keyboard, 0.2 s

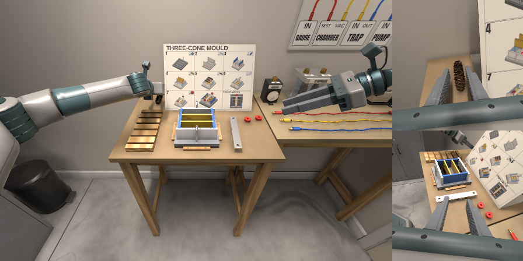R 285 282 448, -74 57 34, 42 1 91, 40. L -198 389 754, 0 53 85, 100 0 0, 37. Base. Head 0 40. Camera 458, 0 65 76, 100 0 0

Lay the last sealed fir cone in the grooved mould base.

L> f6
